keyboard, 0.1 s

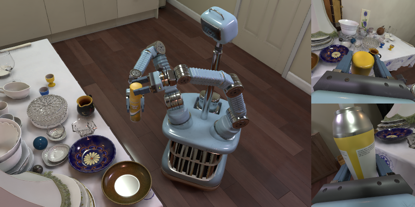R -68 1037 1079, 7 18 -98, -100 1 -7, 65. L -62 846 1025, -95 26 -14, -14 0 99, 60. Camera 1855, 2 68 74, 100 -4 0

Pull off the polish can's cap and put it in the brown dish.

R> a15 r3 w13 e3 x10 L> d2 f5 s18 q2 x10
